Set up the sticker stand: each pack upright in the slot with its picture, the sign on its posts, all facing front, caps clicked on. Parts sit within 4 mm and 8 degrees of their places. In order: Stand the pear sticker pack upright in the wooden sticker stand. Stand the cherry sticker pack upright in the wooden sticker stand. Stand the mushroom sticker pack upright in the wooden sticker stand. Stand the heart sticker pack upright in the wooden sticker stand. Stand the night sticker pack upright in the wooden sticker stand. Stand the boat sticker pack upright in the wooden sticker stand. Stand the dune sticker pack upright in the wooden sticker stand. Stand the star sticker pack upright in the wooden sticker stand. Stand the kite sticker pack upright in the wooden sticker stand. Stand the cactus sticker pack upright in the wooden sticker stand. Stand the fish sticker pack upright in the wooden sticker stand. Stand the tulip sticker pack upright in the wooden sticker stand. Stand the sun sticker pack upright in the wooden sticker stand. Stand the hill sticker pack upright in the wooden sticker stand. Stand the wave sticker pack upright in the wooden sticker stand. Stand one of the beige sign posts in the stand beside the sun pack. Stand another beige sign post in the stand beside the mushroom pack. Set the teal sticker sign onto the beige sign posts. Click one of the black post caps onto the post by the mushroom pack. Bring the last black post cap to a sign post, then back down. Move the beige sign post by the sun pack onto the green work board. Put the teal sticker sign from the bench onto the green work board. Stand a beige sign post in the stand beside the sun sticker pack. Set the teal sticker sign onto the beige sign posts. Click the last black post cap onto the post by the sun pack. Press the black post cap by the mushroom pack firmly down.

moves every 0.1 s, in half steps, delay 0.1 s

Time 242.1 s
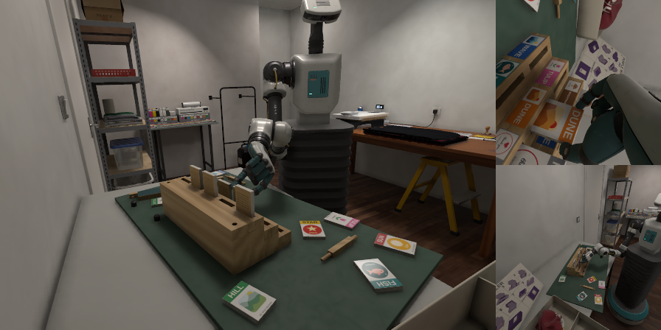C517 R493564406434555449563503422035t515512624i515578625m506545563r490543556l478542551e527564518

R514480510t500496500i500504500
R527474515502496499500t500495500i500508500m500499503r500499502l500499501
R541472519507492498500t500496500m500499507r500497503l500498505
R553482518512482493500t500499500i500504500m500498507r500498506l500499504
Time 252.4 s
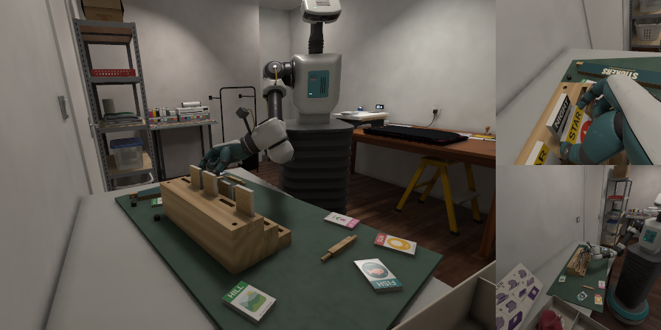C517 R465560430439563453439500579034t515513624i515579625m506545562r490543556l478541551e525556505

R519500523497500497500
R527504523
R526508521500498500500t500515498
R517512515
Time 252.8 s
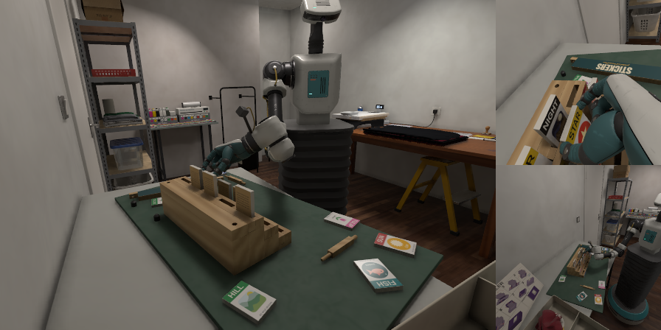C517 R468561433440564452439503579034t515513624i515579625m506545562r490543556l478541551e527559509

R510512509
R505508503
R503502503
hold
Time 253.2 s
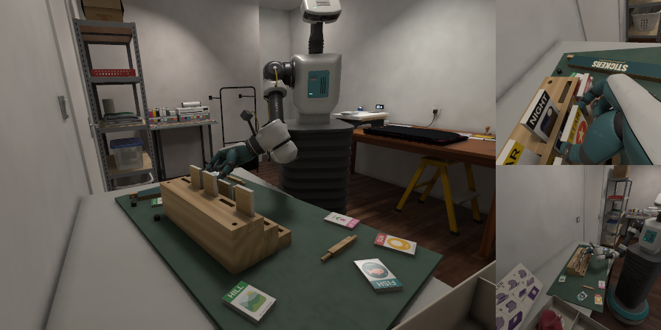C517 R470564435440564451439503579034t514513624i515579625m506545562r490543556l478541551e528560510

hold
R501496502500500498500t500508499i500493499
R503494503t500501500i500500501
R507488506t500498500i500502500
R512480509t500496500i500504500
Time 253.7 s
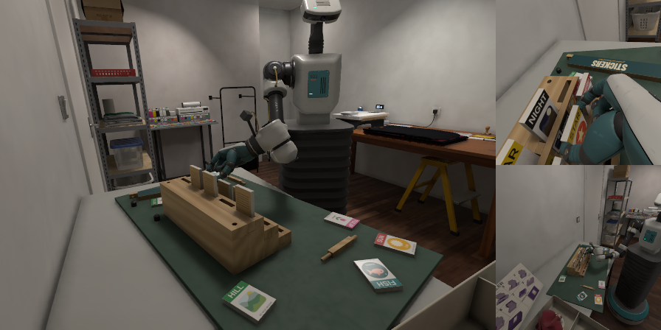C517 R470563435441564452439504579036t514512624i515581626m506545562r490543556l478541551e528560510

R515470514502496499500t500494500i500506499m500499503r500499502l500499501
R514464518505490495500m500499506r500500504l501497503
R506468518512478493500t501498500i500503500m500500507r500499503l500498505
R492476516517466490500m500500506r500497504l500499503
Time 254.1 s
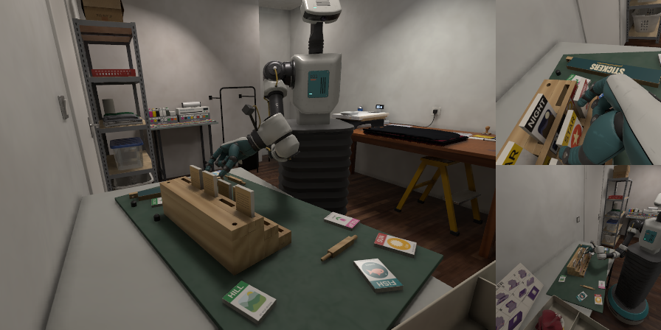C517 R472558438446568450434503575044t514507624i515587625m506544568r490542559l479539554e529561512

R474488512524450488500m500500505r500497504l500500502
R463496507528440487500m500499504l501500502
R459500506532434488500r500500502
R460498504532432490500r500500502
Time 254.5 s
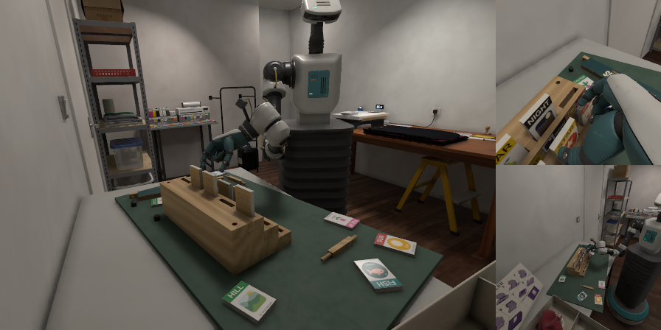C517 R467558439471580448411498546043t515507624i515587625m506543573r490539563l479539557e518563518

R461498507531432491500m500500501l500500502
R464496505531432491500r500500502
R467498506531434491500r500501501
R472498505531434491500r500501501l500500501
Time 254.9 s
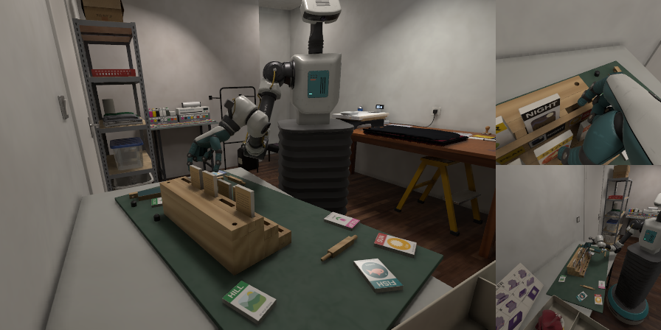C517 R460558440498591459400499502043t515507624i515587625m506543574r490540566l479539559e497560525

R476500506531436491500
R478498507531434491500
R478498507529434491500
R479500509527432490500
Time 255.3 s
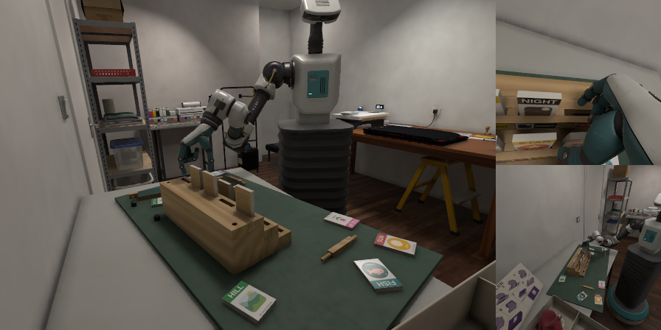C517 R456559442514597480407506464043t515507624i515587625m506543574r490540566l478539559e478550531

R481500512523432489500
R480498513519432488500
R479496519516430486500
R477496525513430483500
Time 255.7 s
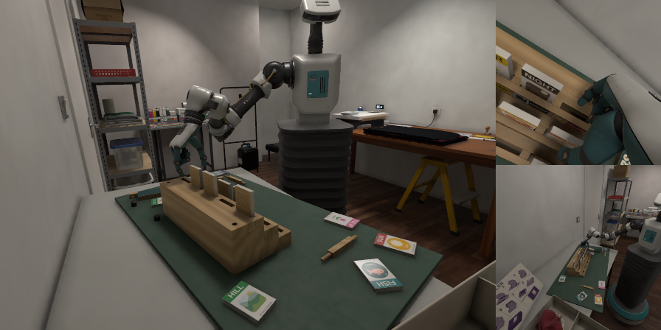C517 R451560446525596507437522425043t515507624i515587625m506543574r490540566l478539559e463537536

R477494533511430482500
R479492540507428481500
R482494547501428480500
R483498551495430478500
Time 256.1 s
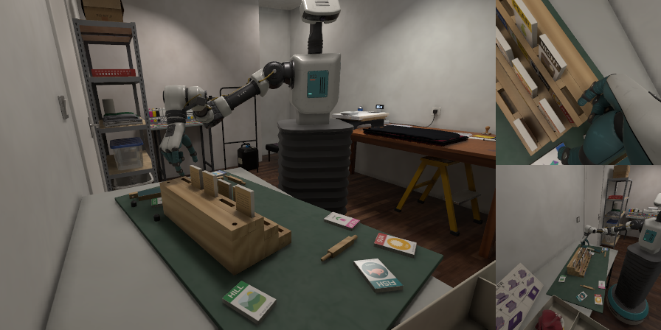C517 R447559454529592526481532407043t515507624i515587625m506543574r490540566l478539559e454523541

R487508552489432477500
R489520549483432477500
R493542544476436479500
R496560538469442484500
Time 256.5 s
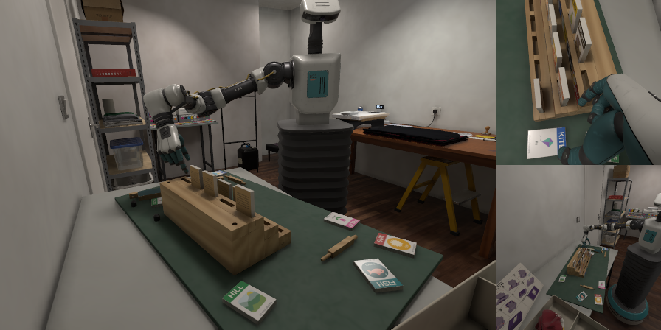C517 R444562462530590530522524406043t515507624i515587625m506543574r490540566l478539559e451516545

R498574531466454487500
R500576525469464492500
R500568516478478496500
R503556511486486498500
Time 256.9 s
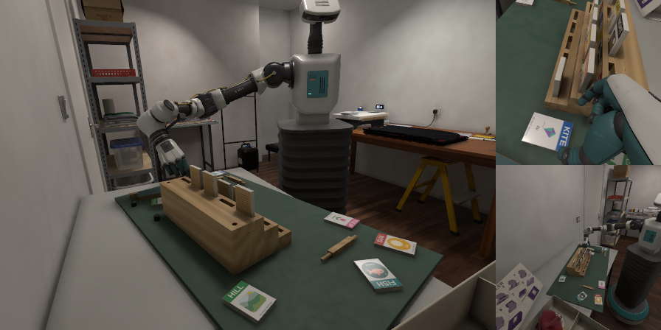C517 R443576467530593520550503414043t515507624i515587625m506543574r490540566l478539559e453521546

R503536505
R503518503
R502506500
hold
